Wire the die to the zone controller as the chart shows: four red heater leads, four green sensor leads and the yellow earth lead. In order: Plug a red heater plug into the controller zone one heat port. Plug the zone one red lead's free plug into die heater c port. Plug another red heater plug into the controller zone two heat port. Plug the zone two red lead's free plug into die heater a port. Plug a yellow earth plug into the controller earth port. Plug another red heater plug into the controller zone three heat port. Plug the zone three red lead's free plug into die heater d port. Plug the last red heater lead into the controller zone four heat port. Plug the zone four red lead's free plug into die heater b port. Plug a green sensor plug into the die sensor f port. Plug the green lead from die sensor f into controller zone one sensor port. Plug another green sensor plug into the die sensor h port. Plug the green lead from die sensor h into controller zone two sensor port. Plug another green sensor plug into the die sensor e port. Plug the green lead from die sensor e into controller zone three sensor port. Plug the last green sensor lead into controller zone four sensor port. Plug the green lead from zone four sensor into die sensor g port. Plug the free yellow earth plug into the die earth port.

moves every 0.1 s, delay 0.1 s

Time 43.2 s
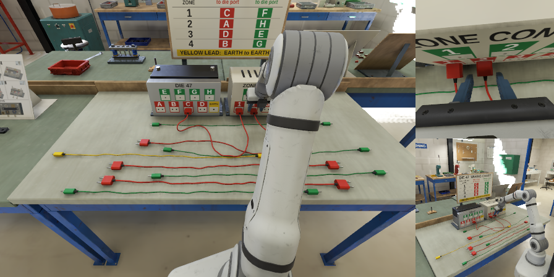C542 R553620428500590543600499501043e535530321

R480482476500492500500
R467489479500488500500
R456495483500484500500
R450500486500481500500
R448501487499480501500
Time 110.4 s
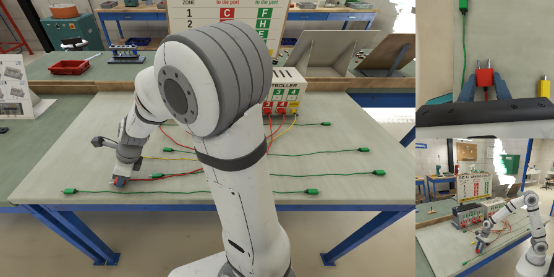C542 R426637344458591497493500600033e501523296

R502474504500503500500
R505474511500507500500
R508478518500511500500
R510487525500515500500
R512493529500517500500
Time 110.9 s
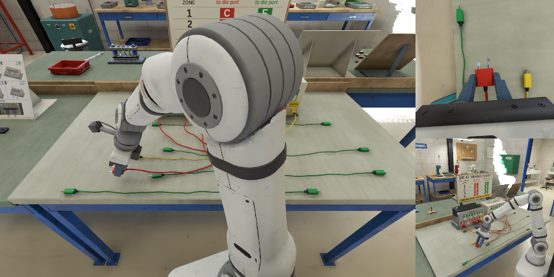C542 R428625348458591501502500600033e506520292

R513496532500519500500
R514497533500520500500
R514497532501520500500
R514497532501520500500
R514497533500520500500
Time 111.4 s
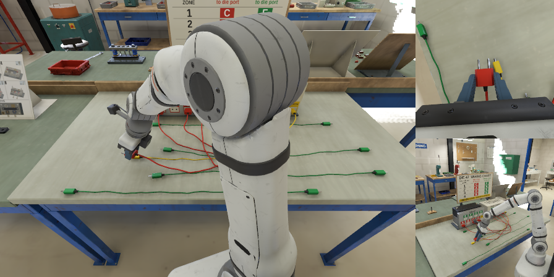C542 R433622362459591512530501595033e508521294

R514497533500520499500
R514497532500520499500
R514497532500520500500
R515497532501520500500
R515497532501520500500
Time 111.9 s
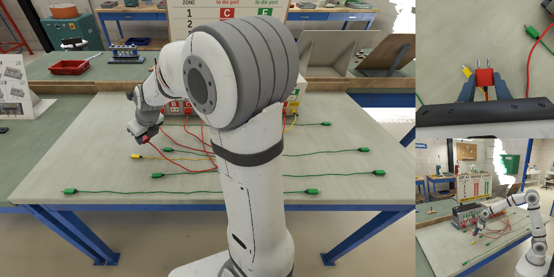C542 R441621381467591526564501577033e507522299

R515496531500520500500
R516496532500520500500
R515496532500519500500
R515497531500520499500
R515497531500520499500
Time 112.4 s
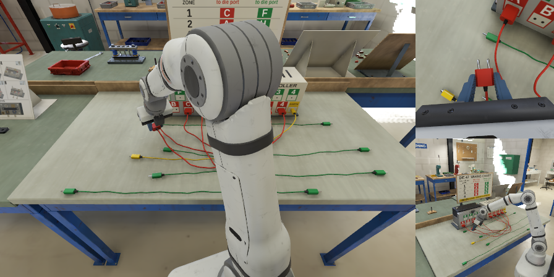C542 R448619395477591535585501553033e505524305

R515497531501520500500
R516497531501520500500
R516497530500519500500
R513500529500517500500
R511503527501515500500
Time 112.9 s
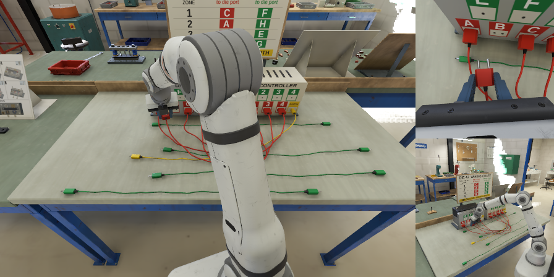C542 R456618411491591541598500521033e503528313

R508510523501511500500
R505515519500507500500
R502518515
R501517513
R500514509
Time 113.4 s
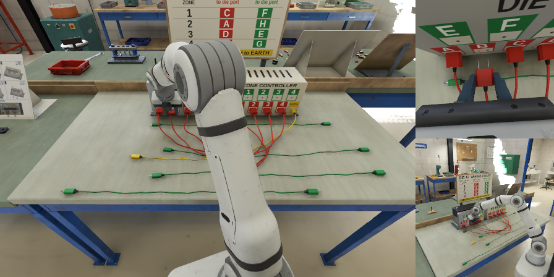C542 R460623424499591542600501501033e500534323

R500509506
hold
hold
hold
hold
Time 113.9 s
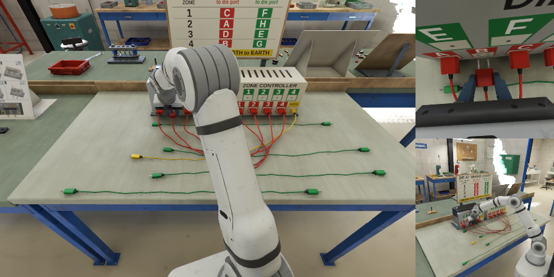C542 R460627427499591542600501501033e499536326

hold
R500500499
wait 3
R500499502501500500500
R501498503501501500500
R501499505
R501499506
R500500507
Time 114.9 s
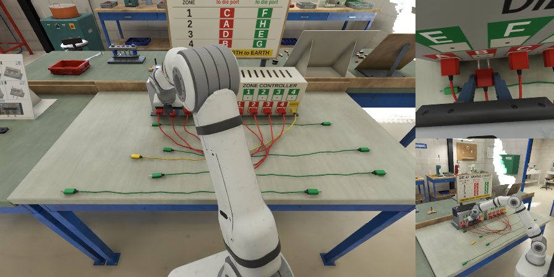C542 R460627427499590543600501500033e498536326

R500500508
R500500509
R500499510501500500500
R500499510
R500499511
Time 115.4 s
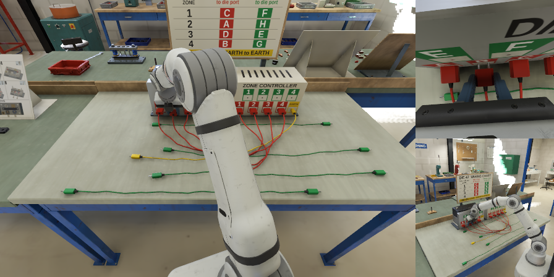C542 R460627431500591542600500500033e498538329

R500499511
R500499512
R500499510
hold
R500499504
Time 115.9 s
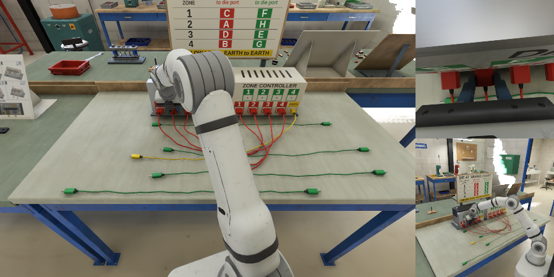C542 R460627434500591542600500500033e497540332

R500499501
R500499499
R500499498
hold
hold
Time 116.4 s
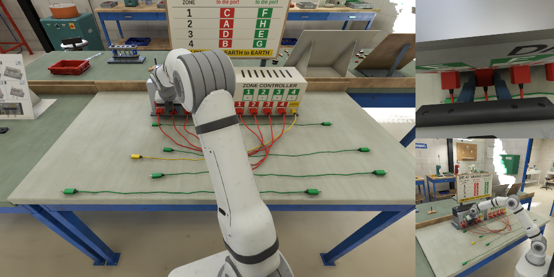C542 R460627433500590543600500500033e498539330

R500499498500500500510
hold
R500498498
hold
hold
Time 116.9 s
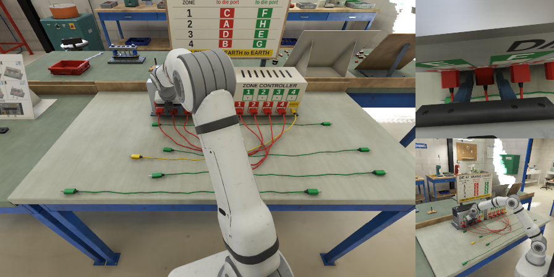C542 R460627433500590543600500500043e498539330

R500497498
R500493496
R500486492
R500481487
R500476481500499500500
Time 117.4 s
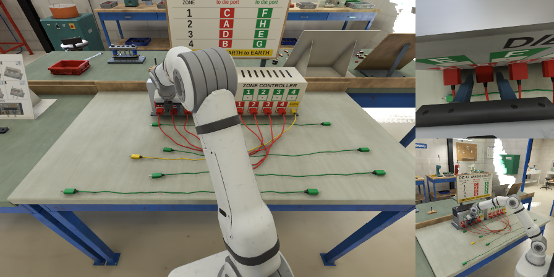C542 R460624431499590543600500500043e498538328

R499476478500497500500
R497480480501493500500
R496486485501490499497
R495493492502485499500
R493497497502482499500
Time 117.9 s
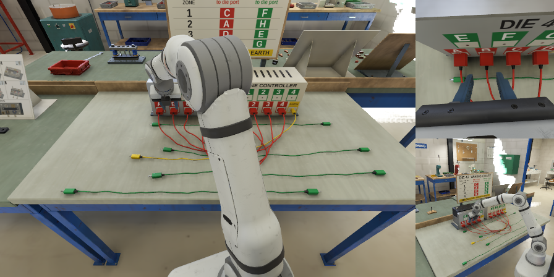C542 R459615423497590544600500507043e502531318

R492500500502481500500
R492500500502480500500
R492500500502480500500
R492500499502480500496
R491501499502480500500
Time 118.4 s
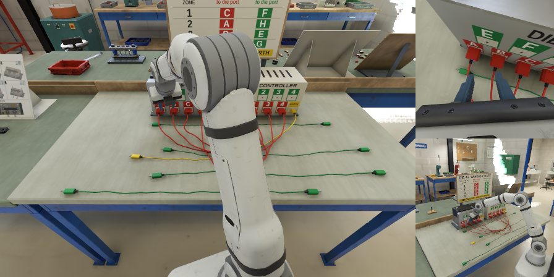C542 R455613421482588544591498541040e504529317

R492501499502480500500
R492500499502480501500
R492500499502480501497
R492500499503480501500
R492500499503480501500
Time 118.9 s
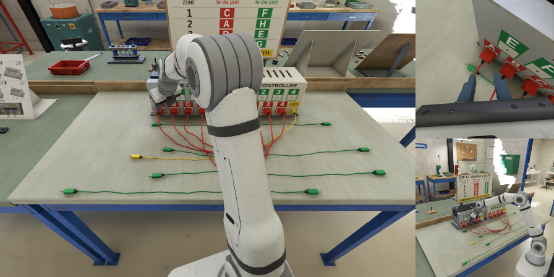C542 R451614421467587538572497570033e505530319

R492500499502480502500
R492500499502480502497
R493500498502480502500
R493500497502481501500
R493500498502481502500
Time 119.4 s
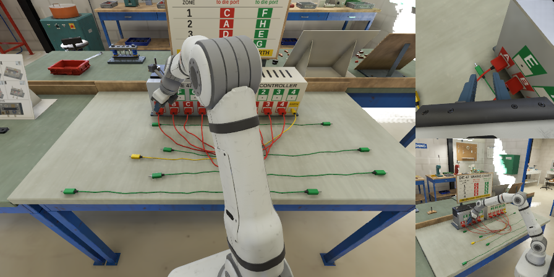C542 R447614420454584528544495590030e506532323

R492500498501480502500
R493502498501481502500
R494504498501483502497
R496509498501487501500
R497513499500491501500
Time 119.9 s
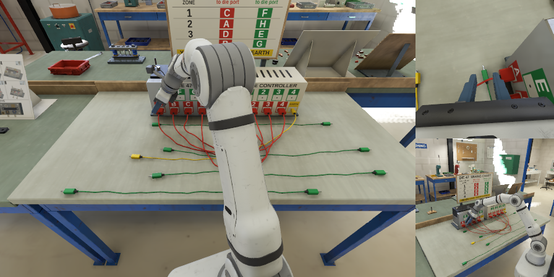C542 R444615419445582514515493599030e505536329

R498514499500495501500
R499511499
R500506499
hold
hold
